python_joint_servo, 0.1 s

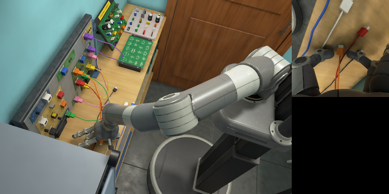R joints -54 82 -37 96 -62 -36 102, 582 219 813, 23 9 -97, 82 52 24, 32, tips 0 -29 158, 30 125 157, 0 27 160, -30 122 160. Torso joints 989. Base. Camera 342 651 1946, 8 -56 -83, -95 -31 11
arm.servo_j([-0.948, 1.435, -0.640, 1.682, -1.076, -0.623, 1.773])
arm.gripper.move(0.032)
arm.move_thumb(0.000, -0.029, 0.158)
arm.move_index(0.030, 0.125, 0.157)
arm.move_middle(0.000, 0.027, 0.160)
arm.move_ring(-0.030, 0.122, 0.160)
torso.move(0.989)
base.move(0.000, 0.000, 0.000)

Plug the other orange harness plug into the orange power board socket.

arm.servo_j([-0.948, 1.438, -0.639, 1.683, -1.058, -0.623, 1.757])
arm.move_thumb(0.000, -0.028, 0.158)
arm.move_ring(-0.030, 0.125, 0.156)
